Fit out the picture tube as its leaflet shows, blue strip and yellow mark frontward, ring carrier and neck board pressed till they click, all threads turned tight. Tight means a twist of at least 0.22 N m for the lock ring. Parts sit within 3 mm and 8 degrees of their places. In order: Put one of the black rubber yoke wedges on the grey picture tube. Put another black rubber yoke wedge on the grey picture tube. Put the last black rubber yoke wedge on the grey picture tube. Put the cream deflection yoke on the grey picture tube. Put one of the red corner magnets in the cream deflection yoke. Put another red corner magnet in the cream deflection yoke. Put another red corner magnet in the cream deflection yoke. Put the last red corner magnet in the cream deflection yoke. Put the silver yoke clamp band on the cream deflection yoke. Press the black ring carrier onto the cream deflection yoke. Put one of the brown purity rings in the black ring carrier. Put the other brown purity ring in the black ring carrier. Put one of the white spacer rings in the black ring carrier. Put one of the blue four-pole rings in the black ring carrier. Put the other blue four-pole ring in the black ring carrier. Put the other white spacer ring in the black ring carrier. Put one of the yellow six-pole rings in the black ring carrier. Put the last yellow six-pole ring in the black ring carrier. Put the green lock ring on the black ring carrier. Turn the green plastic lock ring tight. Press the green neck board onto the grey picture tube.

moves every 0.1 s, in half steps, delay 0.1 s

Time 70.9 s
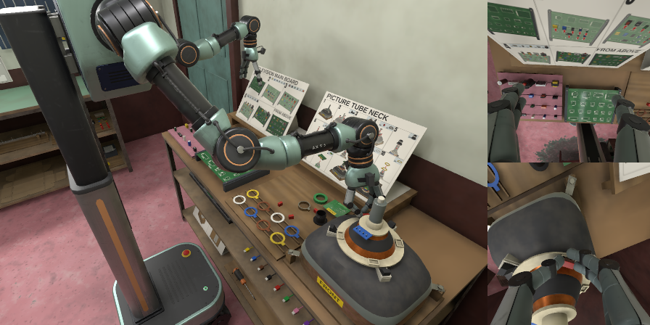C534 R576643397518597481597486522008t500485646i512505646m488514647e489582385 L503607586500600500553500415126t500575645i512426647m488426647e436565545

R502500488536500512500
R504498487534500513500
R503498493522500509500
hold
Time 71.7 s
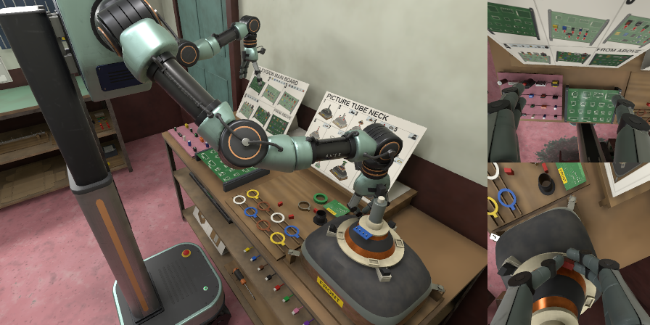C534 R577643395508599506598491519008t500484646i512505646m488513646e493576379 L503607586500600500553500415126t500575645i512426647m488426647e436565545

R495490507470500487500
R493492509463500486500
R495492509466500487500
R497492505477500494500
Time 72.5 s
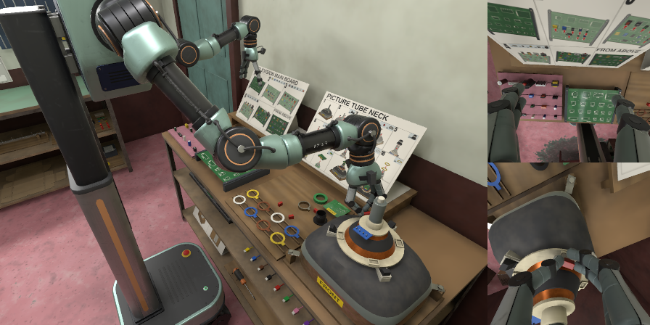C534 R576641396518596480597487522008t500485646i512505646m488514647e490582384 L503607586500600500553500415126t500575645i512426647m488426647e436565545

hold
R496500503
R496504503500498500500
R496506501
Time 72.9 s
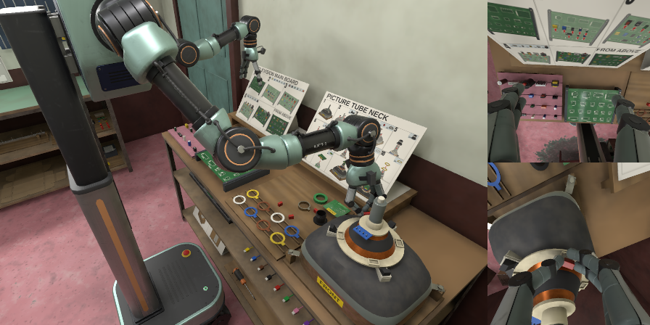C534 R576642396518596480597487522008t500485646i512505646m488514647e489582384 L503607586500600500553500415126t500575645i512426647m488426647e436565545

R496504501
R494502503
R494500503
R494500503
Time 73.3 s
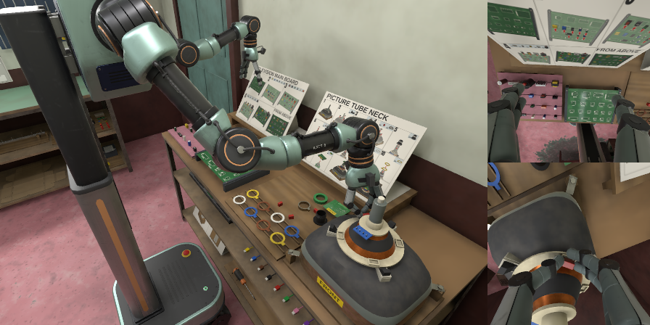C534 R576643397518596480596487523008t500485646i512505646m488514647e489582385 L503607586500600500553500415126t500575645i512426647m488426647e436565545

R496500501502500500500
R497500496515500504500
R501498492530500507500
R502498489536500512500
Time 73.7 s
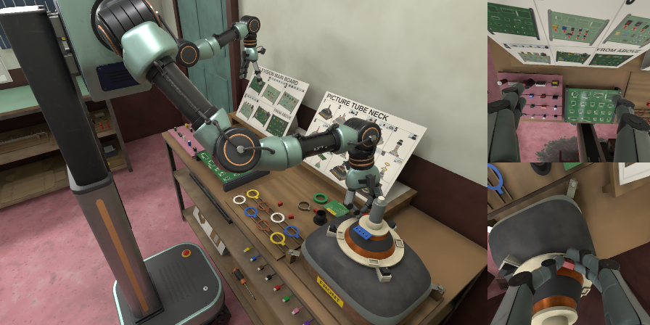C534 R576644397516598487597487522008t500485646i512505646m488514647e489582384 L503607586500600500553500415126t500575645i512426647m488426647e436565545

R502498489534500513500
R501498494522500509500
hold
hold
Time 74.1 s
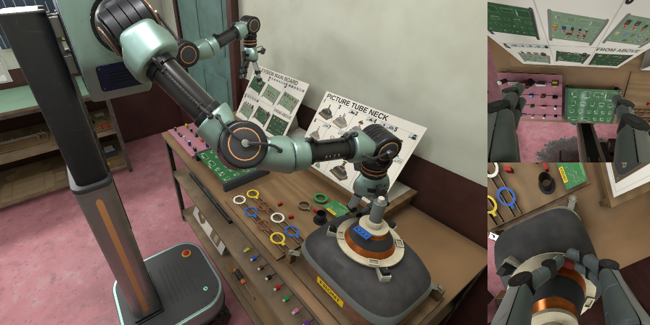C534 R576644395509599506598490520008t500485646i512505646m488514647e493576379 L503607586500600500553500415126t500575645i512426647m488426647e436565545

R498498500500500500500t500503499m500496498
Rt500501500m500499500
Rt500499500i500501500m500501500
Rt500498500i500503500m500502500
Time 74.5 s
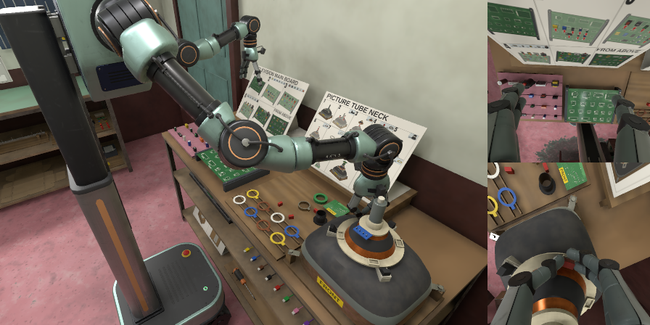C534 R576644395508599506598491520008t500485646i512505646m488515647e493576379 L503607586500600500553500415126t500575645i512426647m488426647e436565545

Rt500496500i500504500m500503500
Rt500495500i500505500m500504500
Rt500493500i500511501m500504500
Ri500511501
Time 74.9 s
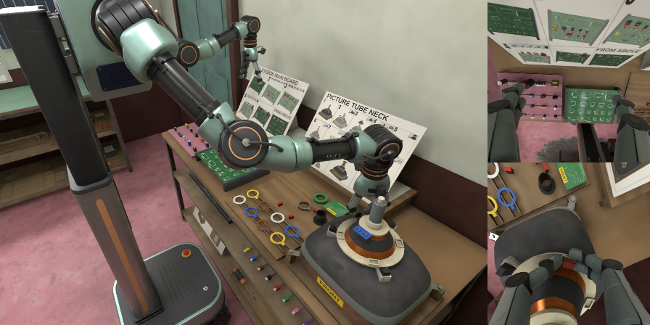C534 R577644395508599506598491520018t500480645i512511646m488519647e493576379 L503607586500600500553500415126t500575645i512426647m488426647e436565545

Rt500496500m500501500
Rt500497500
Rt500498500
Rt500499500
hold
R496496501
Rt500501500
R496494501t500502500
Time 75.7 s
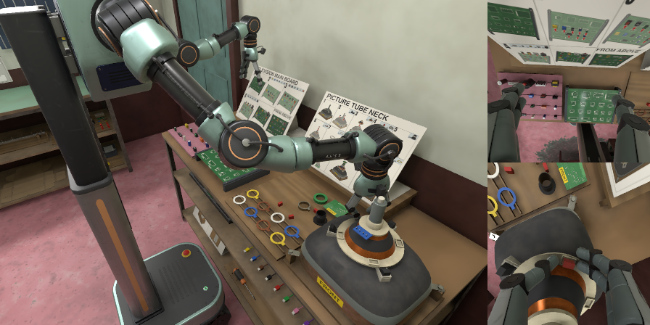C534 R577644395508599506598491520027t500476645i512519646m488520647e493576379 L503607586500600500553500415126t500575645i512426647m488426647e436565545

R496482501t500503500
R496468501
R489468510500498500500
R477482522500494500500
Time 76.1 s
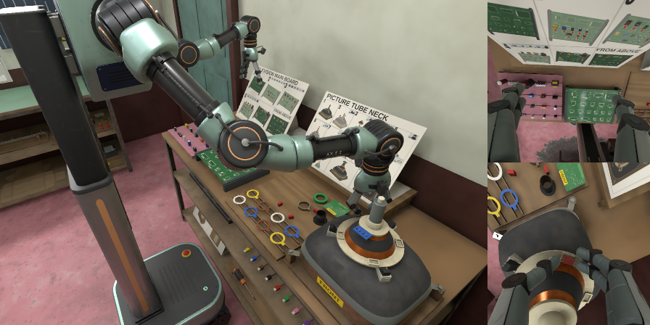C534 R576640396509599506598490520024t500479645i512519646m488520647e493576378 L503607586500600500553500415126t500575645i512426647m488426647e436565545

R460502543500488500500
R443518562500480500500
R433528575502476500500
R430532580502474500500
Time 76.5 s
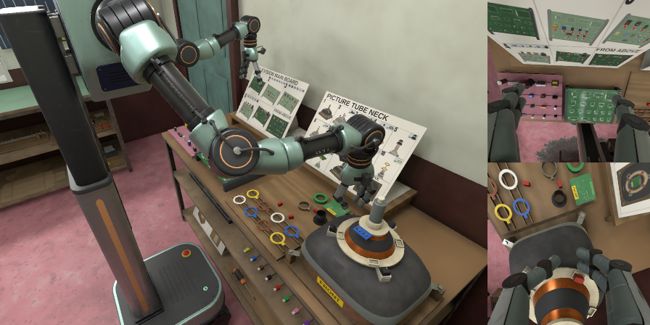C534 R568642405508599507595490530024t500479645i512519646m488520647e488579376 L503607586500600500553500415126t500575645i512426647m488426647e436565545

R428536580500474500500
R430538580500472500500
R431540578500472500500
R430542580502474502500
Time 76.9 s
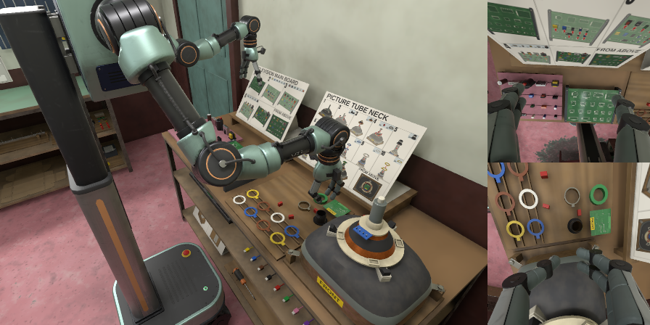C534 R552651424506599509586490550024t500479645i512519646m488520647e476591384 L503607586500600500553500415126t500575645i512426647m488426647e436565545

R431544578500474502500
R431546578500472500500
R433546573500474500500
R433548573502474500500
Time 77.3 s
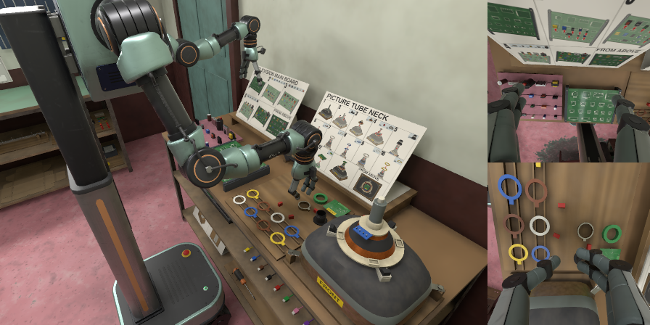C534 R539660439504599510576490564024t500479645i512519646m488520647e468597393 L503607586500600500553500415126t500575645i512426647m488426647e436565545

R433552573502474500500
R440554566500476500500
R455548550500480500500
R470540531500484500500
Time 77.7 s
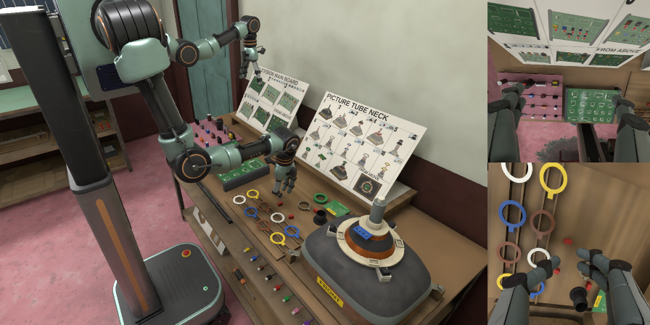C534 R526671453502599511563490577024t500479645i512519646m488520647e457601406 L503607586500600500553500415126t500575645i512426647m488426647e436565545

R484524513
R494506503
hold
hold
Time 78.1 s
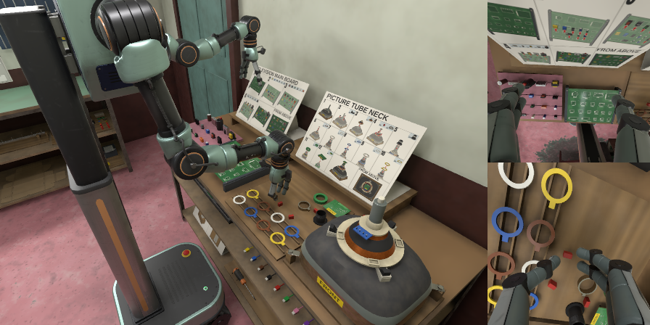C534 R523675456501599511559490580024t500479645i512519646m488520647e455602410 L503607586500600500553500415126t500575645i512426647m488426647e436565545

hold
hold
R500500498
R502500498
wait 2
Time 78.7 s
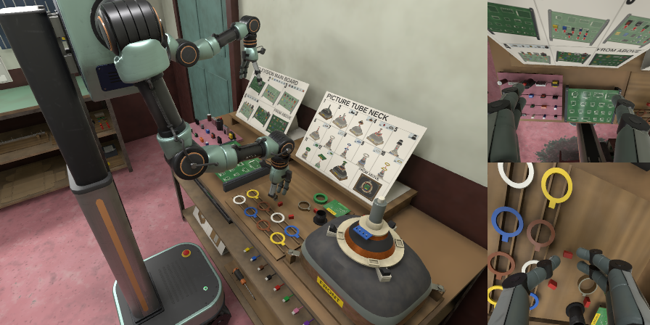C534 R524676456501599511559490580024t500479645i512519646m488520647e455602410 L503607586500600500553500415126t500575645i512426647m488426647e436565545

hold
R498518498500498500500
R498540498
R498542500
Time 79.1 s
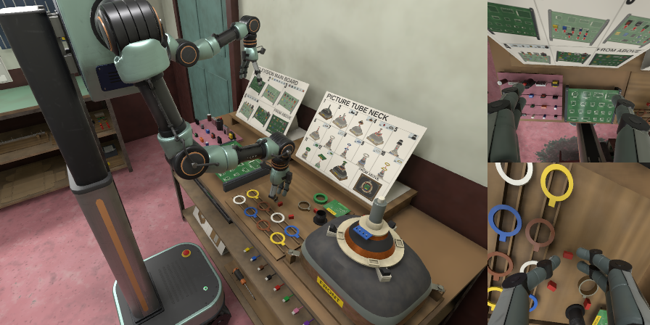C534 R524678456501599511559491580024t500479645i512519646m488520647e456602410 L503607586500600500553500415126t500575645i512426647m488426647e436565545

R498532500
R498516500
hold
R498498498
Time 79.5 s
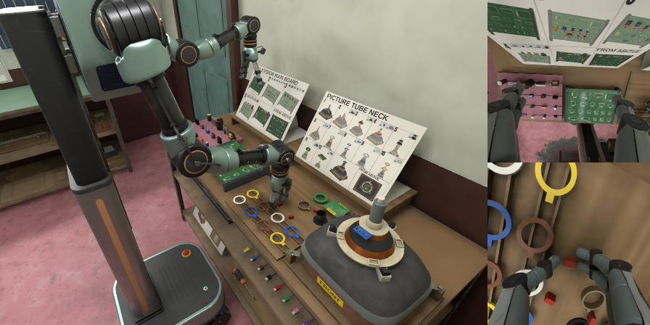C534 R524684456501599511559491580024t500479645i512519646m488520647e457601412 L503607586500600500553500415126t500575645i512426647m488426647e436565545

R498498498t500503500i500496500m500495499
Rt500504500i500495500m500494499
Rt500504500m500494500
Rt500504500i500495500m500495500
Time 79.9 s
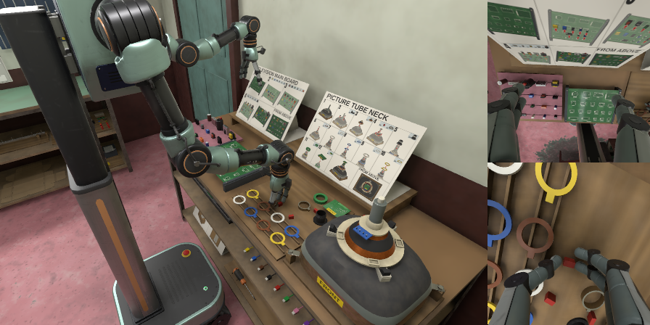C534 R524684456501599511559490580017t500482645i512516647m488516646e457601411 L503607586500600500553500415126t500575645i512426647m488426647e436565545

Rt500504500i500495500m500495500
Rt500499500i500495500m500499500
Rt500499500i500495500
Ri500495500m500500499
